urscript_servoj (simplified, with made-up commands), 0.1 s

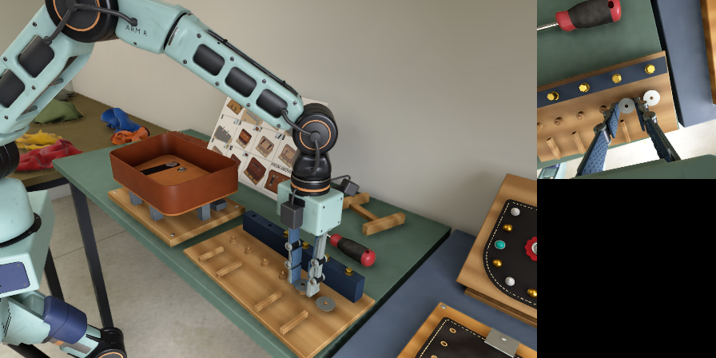R joints 28 43 1 80 -1 57 -47, 544 -276 44, 0 0 -100, 32 -95 0, 33. Torso joints 320. Base. Camera 276 -727 477, 36 84 -41, 92 -39 2
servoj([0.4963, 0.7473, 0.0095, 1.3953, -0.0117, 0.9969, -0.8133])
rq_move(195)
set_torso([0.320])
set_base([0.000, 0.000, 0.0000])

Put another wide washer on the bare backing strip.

servoj([0.4970, 0.7011, 0.0105, 1.3619, -0.0114, 1.0769, -0.8140])
rq_move(201)
